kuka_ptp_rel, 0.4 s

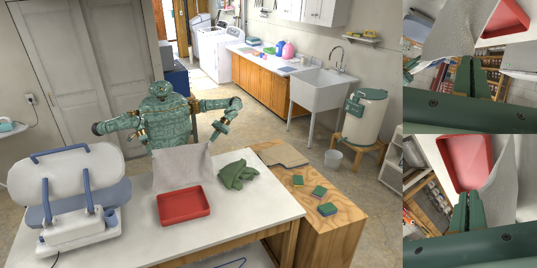R joints 115 45 -86 110 -126 91 -53, 550 -150 293, 55 20 -81, -83 0 -56, 3. L joints 115 67 -94 99 149 -66 165, 539 239 301, 33 -74 -59, 87 48 -11, 3. Torso joints 308. Base. Camera 1869 -99 1162, -84 17 -51, 25 97 -8

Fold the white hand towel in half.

R: PTP_REL {A1 0.68, A2 -4.04, A3 -0.06, A4 -10.05, A5 1.42, A6 -1.08, A7 -5.86}
R: GRIP(0.0)
L: PTP_REL {A1 -0.38, A2 -6.11, A3 1.35, A4 -10.19, A5 2.57, A6 -2.13, A7 -4.09}
L: GRIP(0.0)
